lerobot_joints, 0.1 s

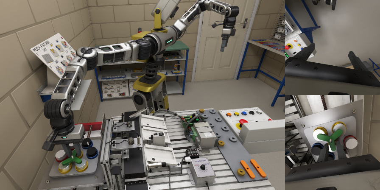R joints 79 117 -100 59 -75 75 -6, 58 -750 974, 0 0 -100, -81 -59 0, 25. L joints -32 133 43 109 -55 81 -137, 396 244 1162, 0 0 -100, 0 100 0, 110. Torso joints 477. Base. Camera 520 -954 1485, -47 71 -53, 85 53 -4
{"right_j1.pos": 78.8, "right_j2.pos": 116.8, "right_j3.pos": -100.2, "right_j4.pos": 59.0, "right_j5.pos": -74.8, "right_j6.pos": 75.3, "right_j7.pos": -6.0, "right_grip.pos": 23, "left_j1.pos": -32.4, "left_j2.pos": 133.4, "left_j3.pos": 43.5, "left_j4.pos": 108.6, "left_j5.pos": -55.5, "left_j6.pos": 81.1, "left_j7.pos": -136.5, "left_grip.pos": 100, "t1.pos": 476.7, "forward.pos": 0.0, "left.pos": 0.0, "turn_left.pos": 0.0}

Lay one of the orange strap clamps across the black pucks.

{"right_j1.pos": 78.1, "right_j2.pos": 117.1, "right_j3.pos": -99.0, "right_j4.pos": 59.4, "right_j5.pos": -74.9, "right_j6.pos": 76.0, "right_j7.pos": -5.9, "right_grip.pos": 27, "left_j1.pos": -32.4, "left_j2.pos": 133.4, "left_j3.pos": 43.4, "left_j4.pos": 108.6, "left_j5.pos": -55.5, "left_j6.pos": 81.1, "left_j7.pos": -136.5, "left_grip.pos": 100, "t1.pos": 476.8, "forward.pos": 0.0, "left.pos": 0.0, "turn_left.pos": 0.0}
